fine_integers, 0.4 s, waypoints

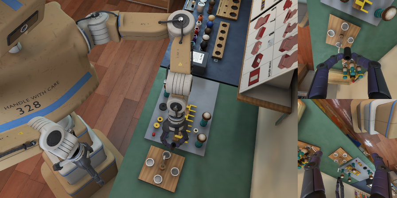R 325 1 273, 6 21 -98, -97 25 0, 126, tips 0 -74 146, 0 74 147. L 449 285 216, 22 -16 -96, 62 79 1, 16, tips 0 17 146, 0 -16 146. Base. Camera 661 -63 1151, -39 38 -84, 66 75 2
32511,79,27257,-18137,23393,1983,12610,0,-7445,14609,0,7370,14671,44909,28515,21634,9383,27161,-1223,1552,0,1658,14561,0,-1554,14630,0,0,0

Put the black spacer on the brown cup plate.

32516,105,27270,-18133,23388,1980,12610,0,-7436,14613,0,7360,14675,44713,24452,21252,9841,27027,-1357,107,0,863,14248,0,-310,14180,19,4,-1
